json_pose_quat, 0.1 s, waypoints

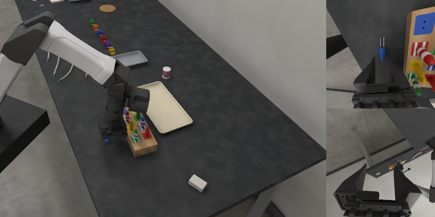R 251 -87 129, 21 69 -69, -57 66 49, 75. L 378 455 38, -11 -16 -98, 73 66 -19, 32. Camera 750 -98 780, -22 69 -69, 92 38 8
{"right": {"position": [0.251, -0.087, 0.129], "rotation": [0.210, -0.244, 0.887, 0.332], "gripper": 0.075}, "left": {"position": [0.378, 0.455, 0.038], "rotation": [0.018, -0.401, -0.911, 0.096], "gripper": 0.032}}

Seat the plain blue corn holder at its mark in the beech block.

{"right": {"position": [0.250, -0.087, 0.129], "rotation": [0.210, -0.245, 0.887, 0.332]}, "left": {"position": [0.379, 0.453, 0.041], "rotation": [0.144, -0.403, -0.904, 0.022]}}
